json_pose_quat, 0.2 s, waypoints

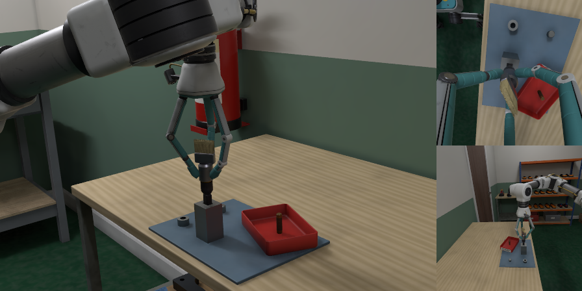R 461 -316 141, 0 1 -100, 86 -51 -1, 21, tips 0 -17 199, 15 8 199, -15 10 199. Base. Camera -216 -1017 476, 68 67 -28, 69 -72 -5
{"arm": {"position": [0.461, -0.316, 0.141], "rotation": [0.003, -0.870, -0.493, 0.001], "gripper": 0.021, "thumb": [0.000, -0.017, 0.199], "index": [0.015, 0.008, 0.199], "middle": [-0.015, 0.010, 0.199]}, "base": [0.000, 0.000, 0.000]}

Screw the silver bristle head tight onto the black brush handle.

{"arm": {"position": [0.461, -0.316, 0.142], "rotation": [0.002, -0.976, -0.217, 0.002], "gripper": 0.007, "thumb": [0.000, -0.008, 0.196], "index": [0.002, 0.001, 0.195], "middle": [-0.004, 0.002, 0.195]}}
